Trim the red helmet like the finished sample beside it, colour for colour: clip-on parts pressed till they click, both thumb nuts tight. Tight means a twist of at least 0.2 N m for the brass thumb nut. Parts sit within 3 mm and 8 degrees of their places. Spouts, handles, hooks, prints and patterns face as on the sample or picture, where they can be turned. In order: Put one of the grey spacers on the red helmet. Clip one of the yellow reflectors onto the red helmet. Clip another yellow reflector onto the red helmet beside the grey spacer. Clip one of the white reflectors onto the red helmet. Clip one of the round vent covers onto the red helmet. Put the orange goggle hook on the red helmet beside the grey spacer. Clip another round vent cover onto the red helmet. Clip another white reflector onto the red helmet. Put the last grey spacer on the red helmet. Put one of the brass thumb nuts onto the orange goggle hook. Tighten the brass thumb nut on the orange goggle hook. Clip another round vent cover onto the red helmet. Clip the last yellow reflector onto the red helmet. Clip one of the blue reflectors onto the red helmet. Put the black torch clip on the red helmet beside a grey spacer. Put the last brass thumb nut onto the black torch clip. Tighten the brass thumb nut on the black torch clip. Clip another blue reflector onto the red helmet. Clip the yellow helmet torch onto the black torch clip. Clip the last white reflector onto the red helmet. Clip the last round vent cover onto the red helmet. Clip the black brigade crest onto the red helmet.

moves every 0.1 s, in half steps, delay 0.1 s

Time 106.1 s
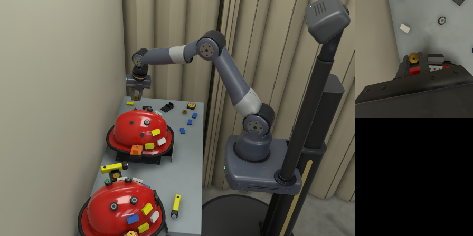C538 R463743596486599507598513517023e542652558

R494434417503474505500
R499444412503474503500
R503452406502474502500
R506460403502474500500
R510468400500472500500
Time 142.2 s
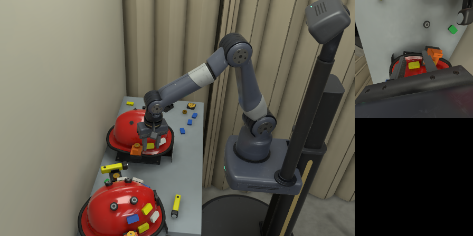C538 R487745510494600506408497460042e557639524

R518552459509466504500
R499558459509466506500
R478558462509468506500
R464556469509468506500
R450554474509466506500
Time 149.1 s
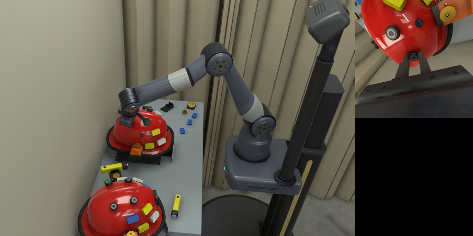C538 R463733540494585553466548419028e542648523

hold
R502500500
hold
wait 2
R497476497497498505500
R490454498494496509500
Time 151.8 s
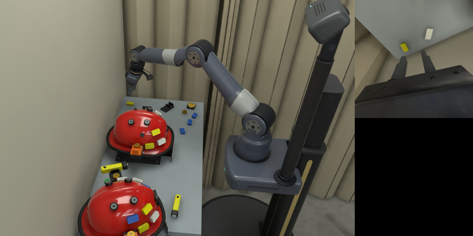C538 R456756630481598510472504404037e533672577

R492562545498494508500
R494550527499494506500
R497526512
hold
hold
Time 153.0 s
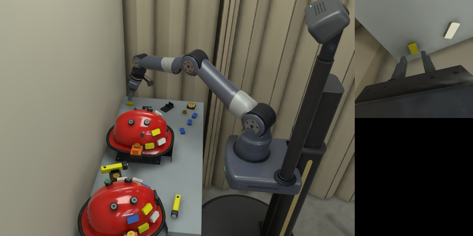C538 R454772641475597506477500403037e530687586

hold
R500516500
R496534501
R494540501
R494534499
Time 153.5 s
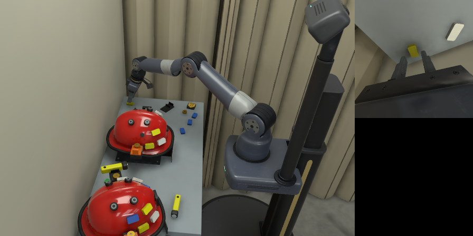C538 R453777641475597506477500403037e529689587

R498526500
R498516500500500500463
R500510500
R500506500
hold
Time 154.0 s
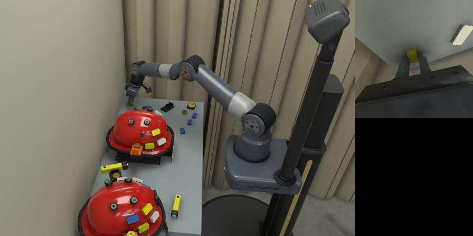C538 R452782641475597505477500403022e527695588

hold
R509482496497500503500
R519464490491500504500
R537460480482502506500
R553470467474504508500
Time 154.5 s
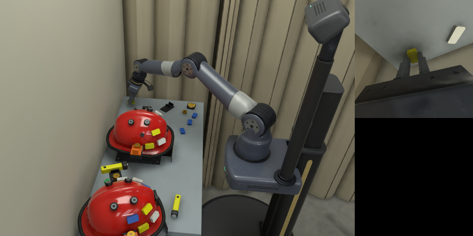C538 R456777639473596499477492403021e531688588

R560474462467504511500
R558478460465502511500
R558480460465502511500
R554478459464504512500
R552480459464504512500
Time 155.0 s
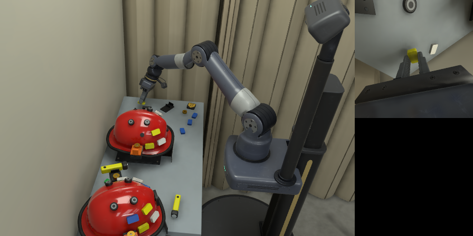C538 R469772629463589474476464410021e540678591

R550482460465504511500
R548480460465504511500
R547478457465502511500
R545478457465502511500
R543478454465502511500
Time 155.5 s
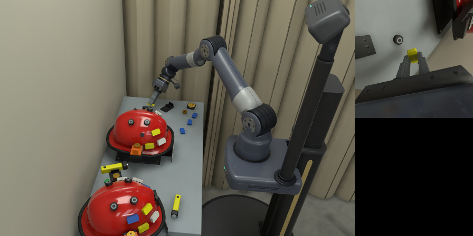C538 R482767618453572448479434428021e548673594

R542478452467504511500
R540476450466504513500
R535476446466502513500
R531474443465502511500
R524472438465504511500
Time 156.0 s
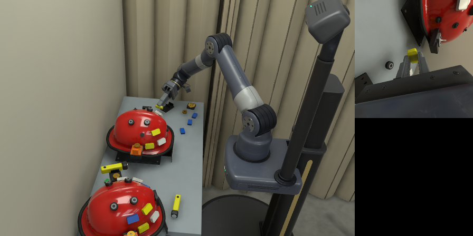C538 R492761605445547431485413453021e554671597

R517472436465504511500
R503474433467502511500
R490476434469502511500
R481482447475502509500
R481488459480502506500
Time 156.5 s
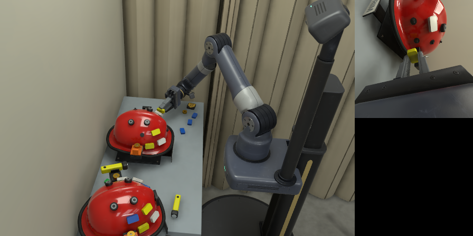C538 R493754588439518423493402482021e554671597

R488494479
R497498493
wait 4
R500500500
hold
hold
hold
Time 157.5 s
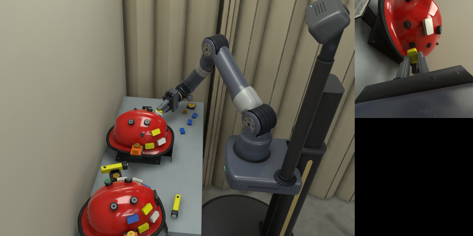C538 R491753584439513422495401488021e551672596

R495502485500498502500
R493504470
R491504467500498502500
R492502472
R494500480
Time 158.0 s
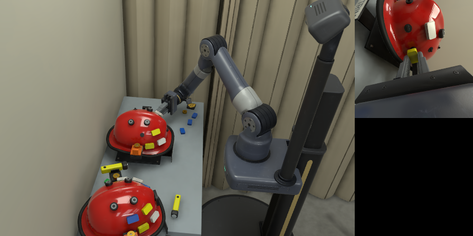C538 R489754579440511421496401489021e549672594

R495500485
R495500487
R495500487
R498500491
hold
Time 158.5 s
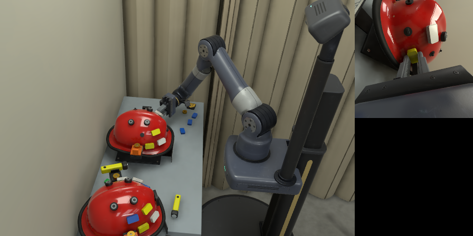C538 R488754575439511421496401489021e547672592

hold
R498500491
R493502484
R490502479
R489504475
R490504473
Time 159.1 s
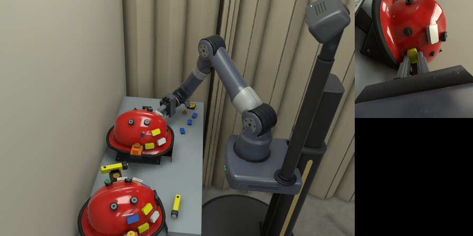C538 R488754575439511422497401489021e546672592

R491504477
R495502487
R499500496
R502500500
R503500503
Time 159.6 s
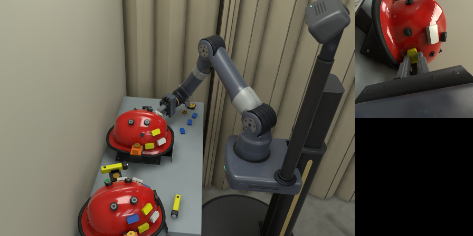C538 R487754575439511421496401489021e547672592

R503500503
hold
hold
R502500500500500500510
R502498500500500500506
R502498500
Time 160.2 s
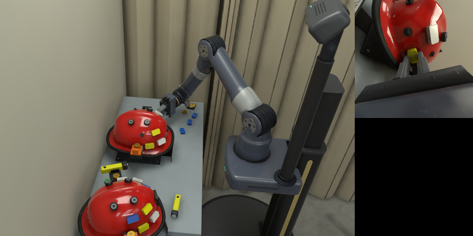C538 R488754575439511422497401488027e547672592

hold
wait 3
R509498514504500499500
R518498529509500498500
R529502533517498496500
R537508529528496492527
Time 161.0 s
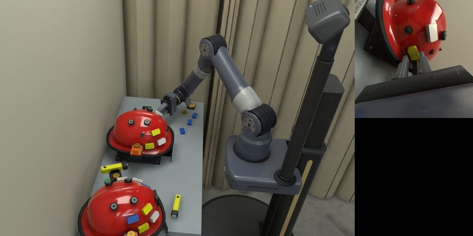C538 R489754579439514422496401485027e549671593

R541512526533496489500
R542512522535494489500
R540512521535494489500
R539514519535496489500
R539514519535496489500
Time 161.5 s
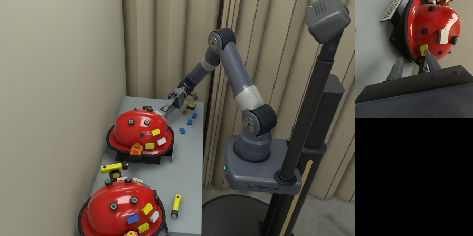C538 R501758586446545429488412454054e558659589

R539514519535496489500
R539512519536496488500
R537512517535496489500
R537512517535494489500
R539514519535494489500
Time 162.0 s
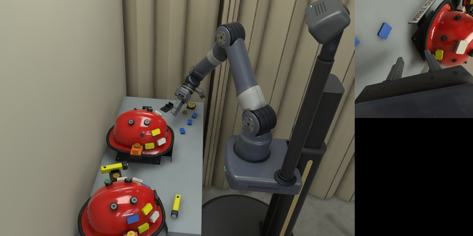C538 R510761591452568444483431430054e564652583

R539514519533496489500
R539512519536496488500
R539512519536496488500
R539512519535496489500
R543514520535496489500
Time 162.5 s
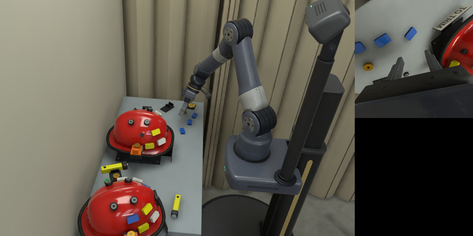C538 R520765596462587468481459411054e569644574

R543516520535496489500
R541518519533496489500
R541518519531496489500
R531518515525498491500
R520516511520498494500
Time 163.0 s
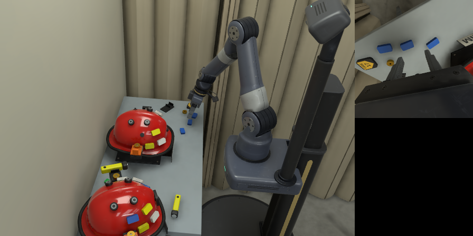C538 R531770602472596496482490402054e572641568

R509510506
hold
hold
hold
R496518499
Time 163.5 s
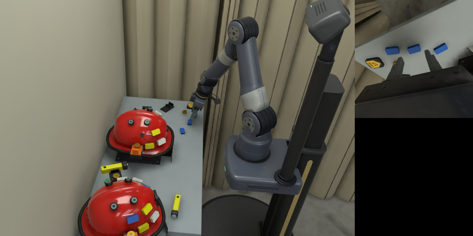C538 R534772603474597504483499402054e571641568

R492536500
R489540502500498498500
R490534500
R494526499
R496520499502500500460
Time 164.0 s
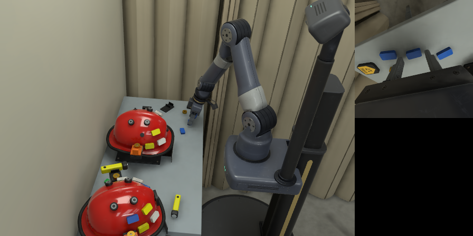C538 R532780603475597504483500401054e566645574

R498512500502500500460
R498506500500500500460
R500502500500500500460
R500500500500500500462
hold
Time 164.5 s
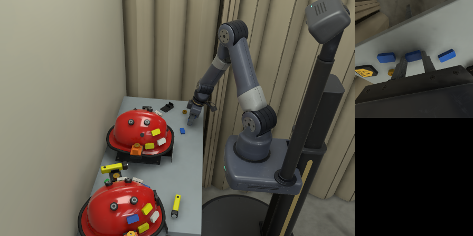C538 R531783604475597505484500401037e564647576

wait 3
R498480498499496504500
R495462493498492508500
R491454486493486513500
R484456478488480516500
R479460473483476519500
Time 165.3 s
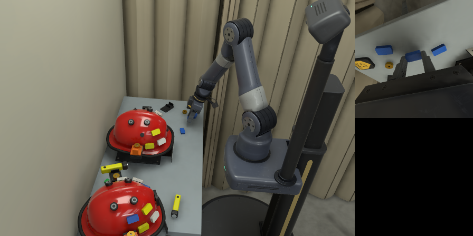C538 R529774601466594497494494400037e569643572

R478466470483476521500
R480470471483476521500
R479472473485476523500
R478474472484478525500
R479474473486480526500
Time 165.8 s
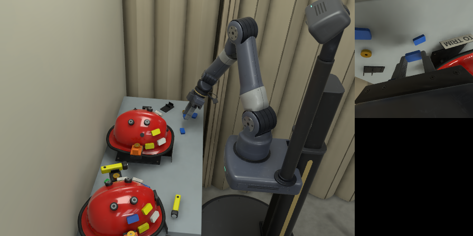C538 R524766594453585476516482403037e572642572

R479476473486480527500
R479478473486482527500
R479478475487484530500
R481480473487484530500
R481480475487484530500
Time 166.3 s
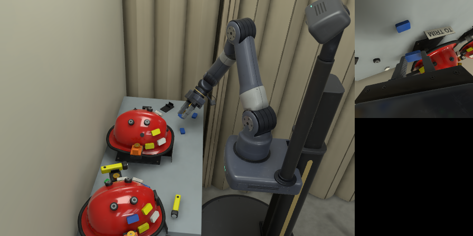C538 R518760587438566457538477410037e572645577

R479480475489486532500
R481480475489488532500
R481482475489488532500
R479482475491490533500
R478484472491490533500
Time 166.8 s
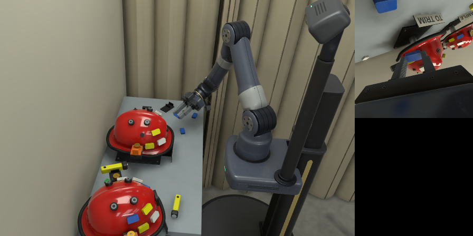C538 R513755580429541443555482418037e569651585

R478486472490492535500
R479488475490492535500
R479488475491492533500
R477492474491494531500
R481496477494496525500
